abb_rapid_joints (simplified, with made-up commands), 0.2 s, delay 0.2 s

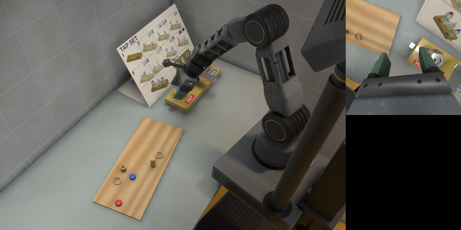R joints 5 23 120 53 30 77, 503 35 998, 31 38 -87, 78 -62 1, 68. Torso joints 573. Base. Camera -149 724 1938, 46 -47 -76, -71 -70 0
MoveAbsJ [5.4,23.2,120.1,53.3,30.3,77.3], v10, fine, tool0;
g_MoveTo 68.4;
Set_torso [572.7];
Set_base [0.0,0.0,0.0];

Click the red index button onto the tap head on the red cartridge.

MoveAbsJ [-10.7,22.2,124.2,60.2,25.7,75.8], v400, fine, tool0;
